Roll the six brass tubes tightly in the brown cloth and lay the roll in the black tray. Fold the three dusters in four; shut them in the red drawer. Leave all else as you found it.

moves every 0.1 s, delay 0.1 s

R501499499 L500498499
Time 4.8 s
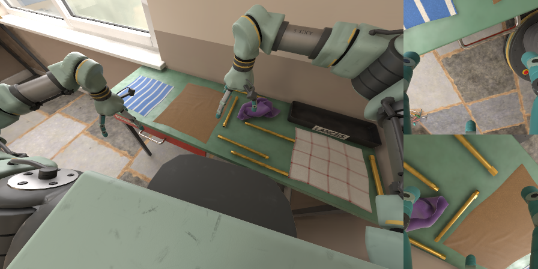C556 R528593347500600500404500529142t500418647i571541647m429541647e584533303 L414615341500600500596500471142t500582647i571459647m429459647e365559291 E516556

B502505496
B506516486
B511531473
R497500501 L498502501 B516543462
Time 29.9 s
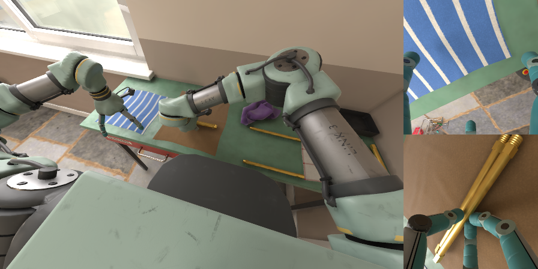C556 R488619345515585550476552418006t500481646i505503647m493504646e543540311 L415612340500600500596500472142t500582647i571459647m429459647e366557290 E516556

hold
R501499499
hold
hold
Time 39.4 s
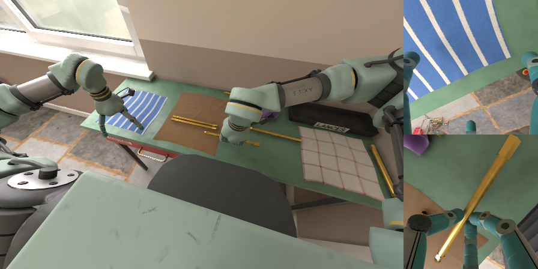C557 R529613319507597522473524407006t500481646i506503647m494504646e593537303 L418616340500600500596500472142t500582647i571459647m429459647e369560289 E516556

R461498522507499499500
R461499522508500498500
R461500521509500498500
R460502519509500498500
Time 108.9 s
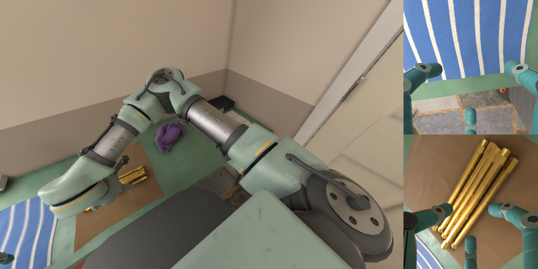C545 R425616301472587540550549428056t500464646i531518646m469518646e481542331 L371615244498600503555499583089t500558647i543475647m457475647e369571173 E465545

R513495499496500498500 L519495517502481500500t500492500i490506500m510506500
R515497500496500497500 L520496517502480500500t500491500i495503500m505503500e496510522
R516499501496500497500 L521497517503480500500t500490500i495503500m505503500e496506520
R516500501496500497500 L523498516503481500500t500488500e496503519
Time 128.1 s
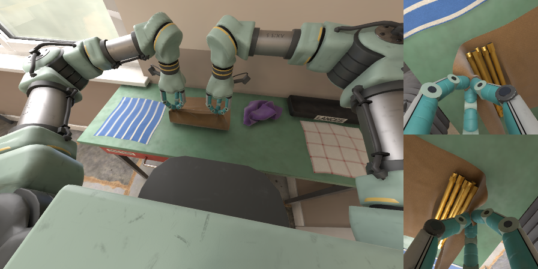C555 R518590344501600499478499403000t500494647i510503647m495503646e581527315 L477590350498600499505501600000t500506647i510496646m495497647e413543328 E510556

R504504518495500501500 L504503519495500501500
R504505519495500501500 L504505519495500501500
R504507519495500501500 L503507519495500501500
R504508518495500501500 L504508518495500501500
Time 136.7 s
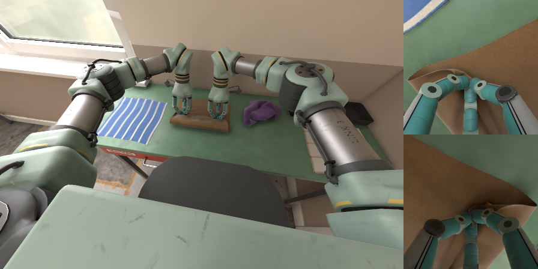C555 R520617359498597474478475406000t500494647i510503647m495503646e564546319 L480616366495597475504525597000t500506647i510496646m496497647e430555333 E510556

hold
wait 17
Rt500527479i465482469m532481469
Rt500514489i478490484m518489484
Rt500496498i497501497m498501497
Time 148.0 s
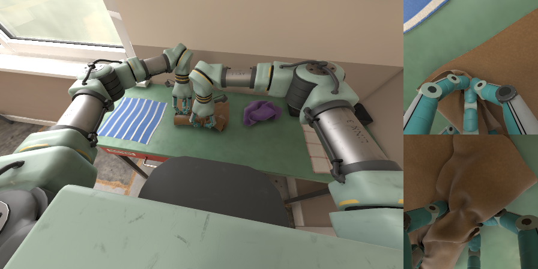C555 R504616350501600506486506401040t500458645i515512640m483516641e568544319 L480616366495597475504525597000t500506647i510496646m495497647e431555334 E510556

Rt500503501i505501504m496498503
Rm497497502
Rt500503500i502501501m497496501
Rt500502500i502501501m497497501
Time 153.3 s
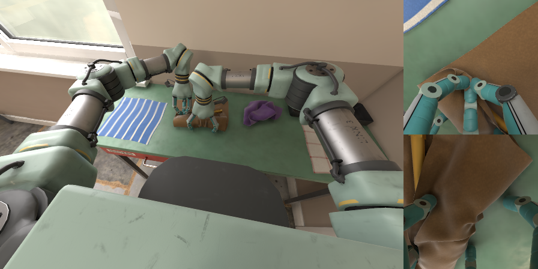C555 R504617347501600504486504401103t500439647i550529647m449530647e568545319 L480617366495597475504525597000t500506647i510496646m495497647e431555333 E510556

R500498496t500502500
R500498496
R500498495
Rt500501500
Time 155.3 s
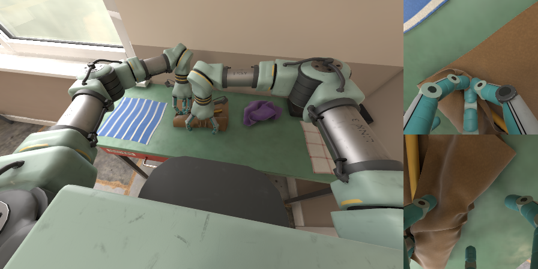C555 R504613344501600504486504401103t500441646i551530647m448530646e569543319 L480617366495597475504525597000t500506647i510496646m495497647e430555333 E510556

R503481509
R503481511
R502483510
R502487508
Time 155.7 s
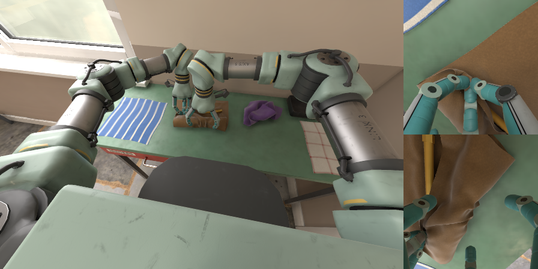C555 R505607347501600504485504401103t500441646i551530647m448530646e569539319 L480617366495597475504525597000t500506647i510496646m495497647e431555333 E510556

R501491504
hold
hold
hold
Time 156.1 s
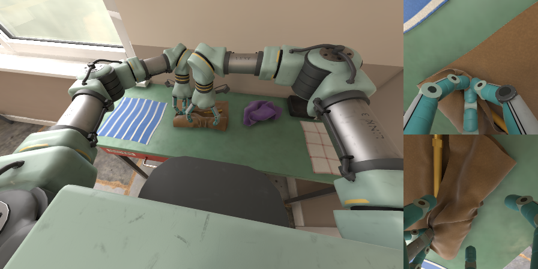C555 R505605349501600504485504401103t500441646i551530647m448530646e568537319 L480617366495597475504525597000t500506647i510496646m495497647e431555333 E510556

hold
R502499503501499500500t500508500i493496500m508496500
R504499508t500512500i490494500m511494500
R507499516502498500500i490494500m511494500
R509499521503498500500t500507500i490494500m511494500
R510499525504497500500t500504500i490494500m510494500
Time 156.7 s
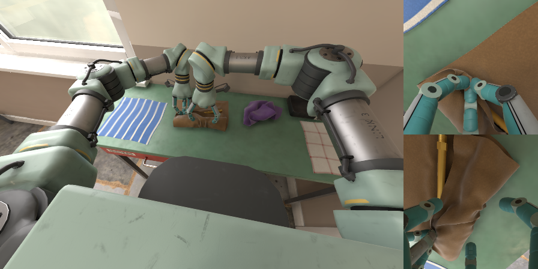C555 R505605351501600505486505401083t500451646i543525647m457525646e568536319 L480617366495597475504525597000t500506647i510496646m495497647e431555333 E510556

R511499526504497500500t500508500i490495500m509495500
R511498526504497500500t500511500i496498500m504497500
R511498526504497499500t500501500m501499500
R511498526504497499500t500505499i491495498m509495498
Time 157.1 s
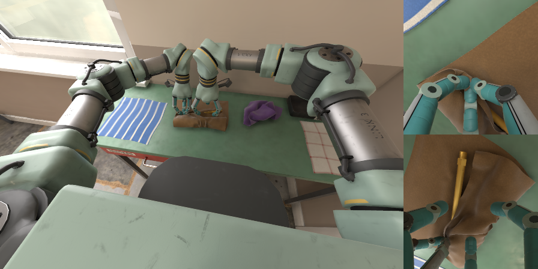C555 R508605359501600508490508401062t500459646i533519647m467519647e568536319 L480617366495597475504525597000t500506647i510496646m495497647e430555333 E510556

R511499526505497499500t500503500i498499500m502499500
R511499526504497500500t500509499i491495498m509495498
R511500526504498500500t500501501i502501501m497502501
R510502524504498500500t500500501
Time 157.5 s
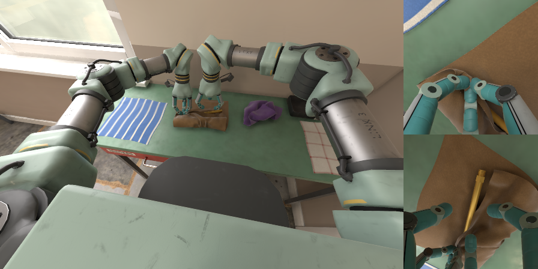C555 R511605368501599513493513401052t500464646i529517646m471517646e567537319 L480617366495597475504525597000t500506647i510496646m495497647e431555333 E510556

R508506522504498500500i504502501
R507511518t500499500
R505516514
R504521510501499500500
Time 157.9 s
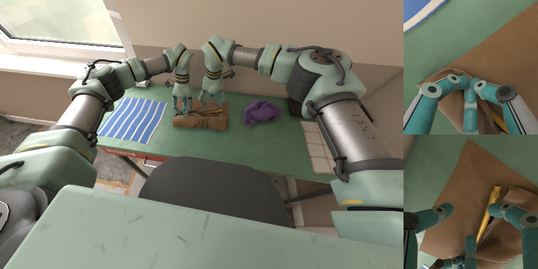C555 R514606376501599516495516401055t500464647i531518647m469518647e565539319 L480617366495597475504525597000t500506647i510496646m495497647e430555333 E510556

R503524507
R502522504
R501518501
hold
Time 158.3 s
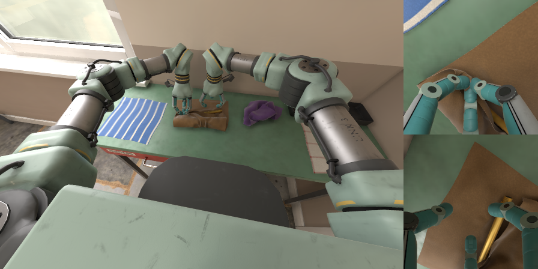C555 R515614379501599517496517401056t500464647i531518647m469518647e563544319 L480617366495597475504525597000t500506647i510496646m495497647e430555333 E510556

R501504499
hold
hold
hold
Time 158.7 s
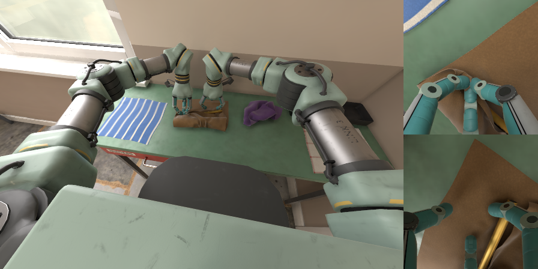C555 R515617379501599517496517402056t500464647i531518647m469518647e563546319 L480617366495597475504525597000t500506647i510496646m495497647e430555333 E510556

R500499497
R500499495
R500499491
R501498489
R500498488
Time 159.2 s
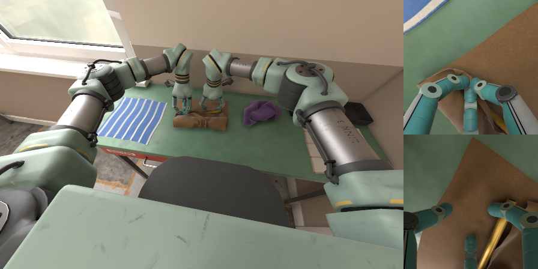C555 R514617378501599517496517402056t500464647i531518647m469518647e563546319 L480617366495597475504525597000t500506647i510496646m495497647e430555333 E510556

R501498487
R500499487
R500499487
R500499487
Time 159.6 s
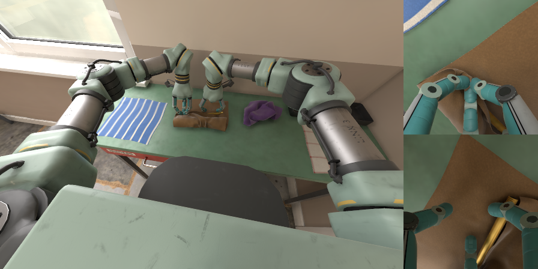C555 R514617375501599517496517402056t500464647i531518647m469518647e566545319 L480617366495597475504525597000t500506647i510496646m495497647e430555333 E510556

R500498488
R500498489
R500498491
hold
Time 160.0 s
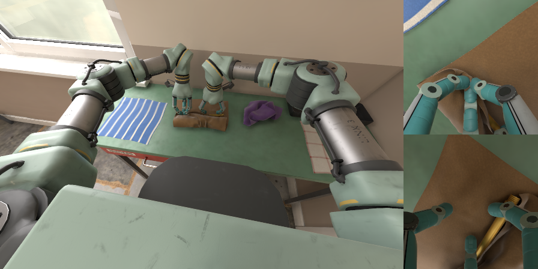C555 R514617371501599517496517402056t500464647i531518647m469518647e568544319 L480617366495597475504525597000t500506647i510496646m495497647e430555333 E510556

R501499496
hold
hold
hold
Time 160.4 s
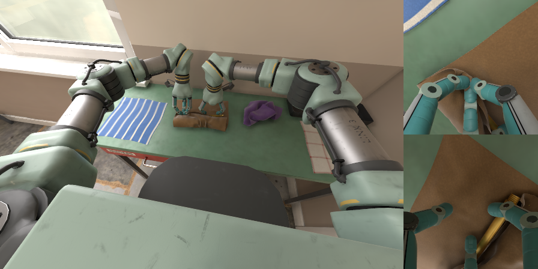C555 R514617371501599517496517402056t500464647i531517647m469518647e569544319 L480617366495597475504525597000t500506647i510496646m495497647e430555333 E510556

Ri500501500
hold
Lt500472479i467517472m532518469
Ri501502500 Lt500487490i480510486m517510485
Lt500504498i498500498m498499497
Lt500511500i504496501m490494500
Lt500511500i505495501m489493501
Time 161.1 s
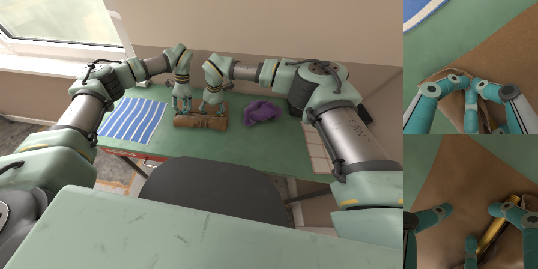C555 R514617370501599517496517402056t500464647i531518646m469518647e569544319 L480617366495597475504525597001t500508646i510496645m494497645e430555333 E510556

Lt500509501i506495502
Lt500503500i503498500m496497501
hold
Lt500499500
hold
Lt500497499i496502499m504502499
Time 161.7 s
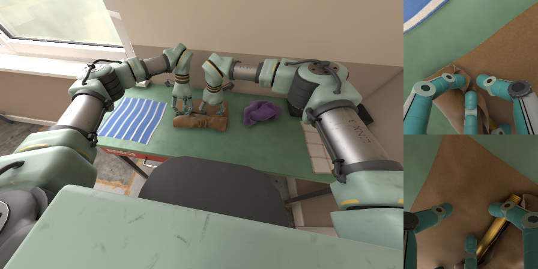C555 R514617370501599517496517402057t500464647i532519646m469518647e569544319 L480617366495597475504525597018t500517646i515491646m485492646e430555333 E510556

Lt500499500i500500501m500500501
hold
Ri500500501 Lm499499501
Lt500501500i501500500m499499500
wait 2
R501497501 L501495502t500504500i504498500m495497500
R501496504 L501491506t500512500i511494500m487492500
R503494508i500500499 L501483512t500518500i516490500m479488499
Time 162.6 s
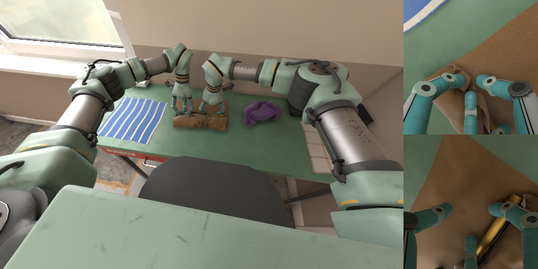C555 R514617371501599517496517402057t500464647i532518647m469518647e569544319 L480616366495597475504525597021t500519646i516491647m484491646e431555333 E510556

R504492511 L501478515t500515500m486492500
R506492512501501500500 L500477517501499500500m493496500
R507492513 L500478517503499500500i504498500
R509493512502501500500 L499484517506499500500
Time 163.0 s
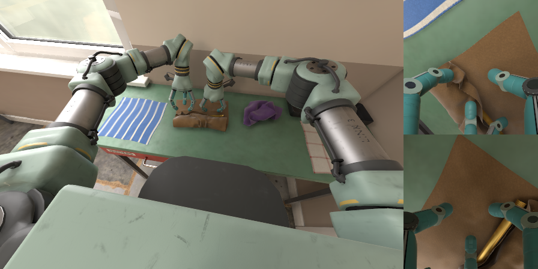C555 R515615374501599517496517402056t500464647i531518646m469518647e568544319 L480610371495597475504525597055t500536646i530482647m468482646e434550334 E510556

R510493512502501500500 L498488517508499499500
R511493512502501500500 L498493517510499499500
R511493512502502500500 L498496517512498498500
R511493512 L498498516513498499500
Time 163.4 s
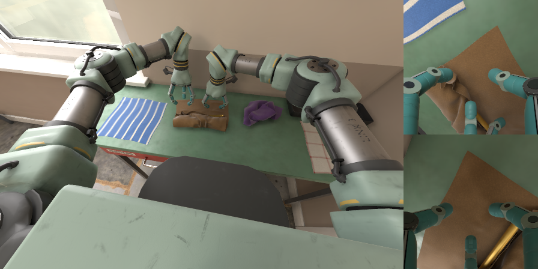C555 R518613379501598519495519402057t500464647i531518646m469518647e568543319 L479607377496598483503517598056t500536646i531482647m469482646e434548334 E510556

R511494512502501500500 L498500516513498499500
R511494512502501500500 L498500516513499499500
R511494512502501499500 L498500516513499498500
R511494512502502499500 L498500516513498498500
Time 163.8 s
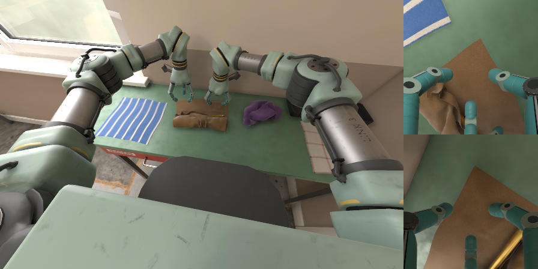C555 R521611383501598520493520402057t500464647i531518646m469518647e568542319 L478607383497600497501503600056t500536646i531482647m469482646e431549334 E510556

R510493511502501499500 L498499516513498498500
R511494511502501500500 L498500516513498498500
R511494511502501500500 L498500516513498499500
R510494510502501500500 L499500513511498499500
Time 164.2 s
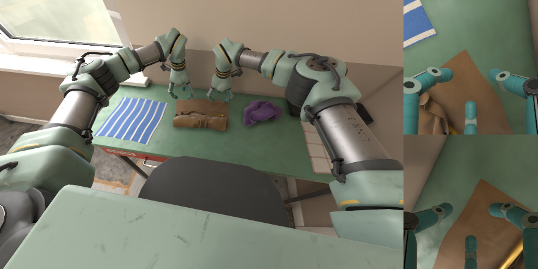C555 R524610387502597522492522403057t500464647i531518646m469518647e567542319 L477608389499599511499489599056t500536646i531482647m469482646e428550333 E510556

R508495508502501500500 L500499510509499499500
L500498506
hold
hold
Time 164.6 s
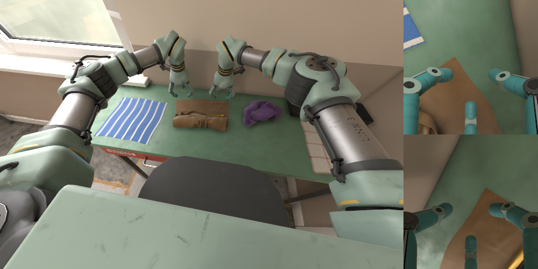C555 R527609390503597524491524403057t500464647i531518646m469518647e566542319 L477608393500598520498480598056t500536646i531482647m469482646e426552332 E510556

hold
R501501499 L500501500
R501503501 L501504501
R502506503 L501507502500499500500
R502508504 L502510503
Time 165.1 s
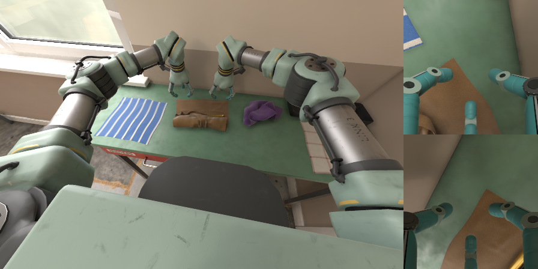C555 R527609391503597524491524403057t500464647i531518646m469518647e566542319 L477609393500598520498480598056t500536646i531482647m469482646e426553332 E510556

R503510505 L502511504
R502511505 L502512505501499500500
R502512504 L502513504
R502512502500499500500 L501513502
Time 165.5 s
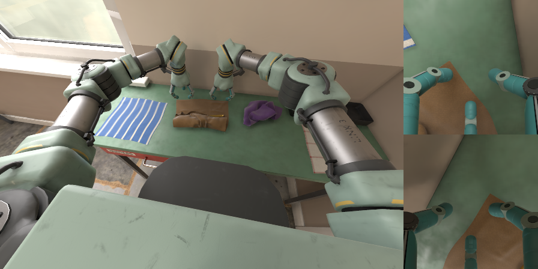C555 R527613393503597524491524403057t500464647i531518646m469518647e564545319 L477613395500598520497480598056t500536646i531482647m469482646e428555332 E510556

R501510500 L501511501
R501507499 L500508499
R500504498 L501504499
hold
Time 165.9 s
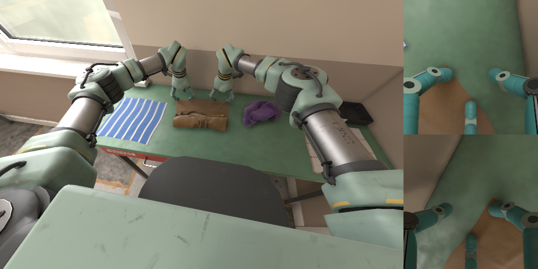C555 R527617394502597524492524403057t500464647i531518646m469518647e562548319 L477617396500598521496479598056t500536646i531482647m469482646e429557332 E510556

R501500498
hold
hold
R500500498t500505500i496498500m504498500 L501501498t500495500i496502500m504502500
R499501497 L503501498
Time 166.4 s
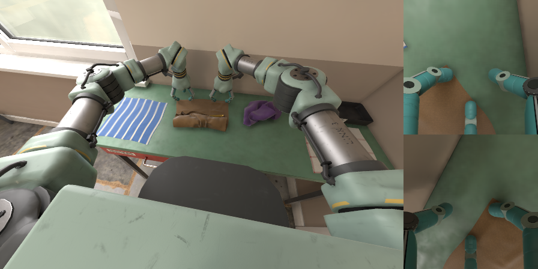C555 R527617394502597524492524403056t500464647i531518646m469518646e562548319 L477617396499598521496479598056t500536646i531482646m469482646e429558332 E510556

R498501497t500505500i496498500 L504501497i496502500
R497501497t500505500i496498500m504498500 L505501497t500495500i496502500m504502500
R497500497t500505500i496498500m504498500 L505501497i496502500
R497500496t500505500i496498500m504498500 L505501496t500496500i496501500m503502500
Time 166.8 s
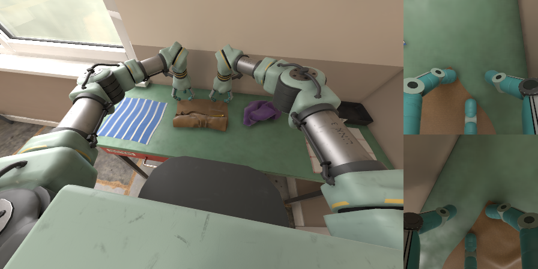C555 R526617393502597524492524403045t500470647i527516646m473515646e561548319 L478617395500598521496479598045t500529646i527485646m473485646e429558333 E510556

R497500496t500505500i497498501m504498501 L505501496t500496500i496501500m503502500
R497500496t500505500i497498501 L505501496t500496501i497501501m503502501
R497500497t500505500i496498500m504498500 L505501496t500496500i497501501m503501501
R497501497t500505500i495498500m504498500 L505501496t500495500i497501501m503501501
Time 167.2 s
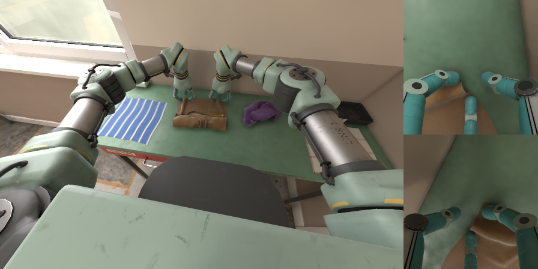C555 R525617393502597524492524403034t500477647i523513647m477513647e561548319 L480617395500598521496479598035t500525647i522488646m477487646e430558333 E510556

R497501497t500505500i495498500m505498500 L505501496t500494500i496501501m503502501
R497500497t500505500i496498500m504498500 L505501496t500495500i496501500m504502500
R497500496t500505500i496498500m504498500 L505501496t500495500i496502500m504502500
R497500496t500505500i496498500m504498500 L505501497t500495500i496502500m504502500
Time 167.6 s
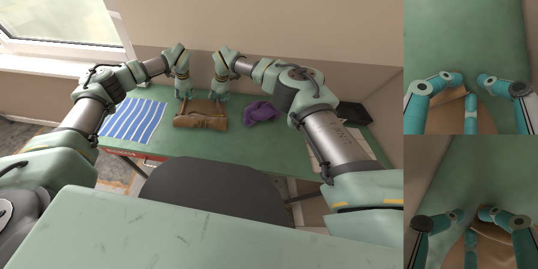C555 R524617392502597524492524403023t500483647i518510646m482510646e561548319 L481617394500598521496479598024t500518647i518490646m482490646e430558333 E510556

R497500496t500505500i496498500m504498500 L505501497t500495500i496501501m504502501
R497500497t500505500i496498501m504499501 L505501496t500495500i496501501
R497500497t500505500i496498501m504499501 L505501496t500495500i496501501m503502501
R496500497t500505500i496498500m504498500 L505501496t500495500i496502500m504502500
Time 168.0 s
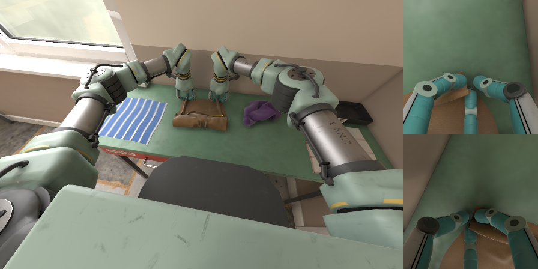C555 R523618392502597524492524403012t500489647i513507647m486507646e560548319 L482617394500598521496479598012t500512647i513493646m487493646e431558333 E510556

R497500497t500505500i495498500m504498500 L505501497t500495500i496502500m504502500
R497501497t500505500i495498500m505498500 L504501497t500495500i496502500m504502500
R498500497t500505500i496498500m504498500 L503501497t500495500i496501501m504502501
Rt500506499i496498500m504498500 Lt500494500i496501501
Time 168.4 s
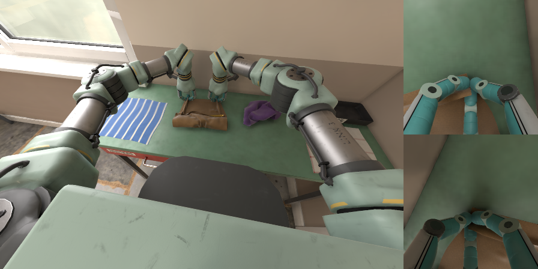C555 R522618391502597524492524403001t500494647i508504647m491505647e560548319 L483618393500598521496479598001t500507647i509496646m492495646e431558333 E510556

Rt500506499i495498500m501500500 Lt500493499i495502500m504502500
Rt500503498i494497499 Lt500497498i494502499m500500499
Ri493497499 Li493503499
Rt500509496i491496495m508495496 Lt500489494i490505494m510506494
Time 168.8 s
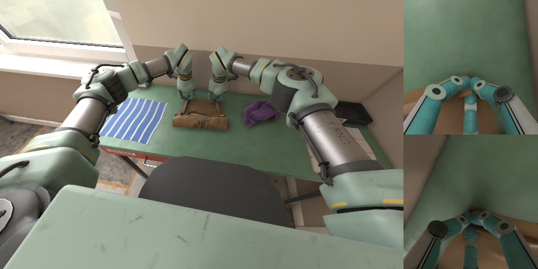C555 R521617391503597524492524403000t500494648i506503648m491506647e560548320 L484617393500598521496479598000t500506648i507497648m492495647e431558333 E510556

Rt500521488i478488483m522488485 Lt500478488i477512483m524514484
Rt500531479i467482469m533481472 Lt500468478i467518468m535520469
Rt500533475i464479463m536479466 Lt500467475i464520464m537521465
hold
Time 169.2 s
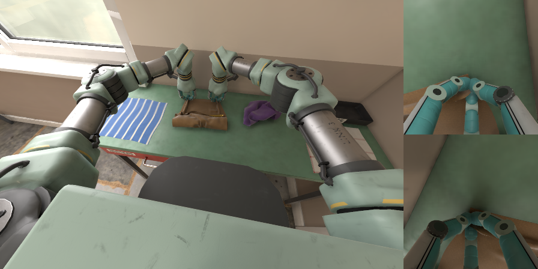C555 R521618391502597524492524403000t500495648i506503647m492505647e560548320 L484617393500598521496479598000t500504648i506496647m493499646e432558333 E510556

Ri464480464 Lm535517467
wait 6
R500497498 L501498497499501500500
R500492497499499500500 L500493496500502500500e501501501
R500486495498498501500 L500487495500504500500
R501479494498497501500 L500480494500506500500
